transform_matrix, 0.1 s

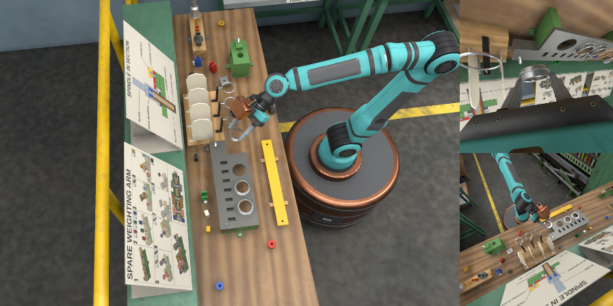R 565 -140 969, 79 10 -60, -13 99 -1, 52. Camera 975 458 2227, -24 -38 -89, -85 53 0
matrix: -0.593 -0.133 0.794 0.565 -0.086 0.991 0.102 -0.140 -0.801 -0.008 -0.599 0.969; gripper: 0.052

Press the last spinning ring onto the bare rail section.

matrix: -0.587 -0.167 0.792 0.593 -0.099 0.986 0.134 -0.085 -0.804 0.000 -0.595 0.967; gripper: 0.042
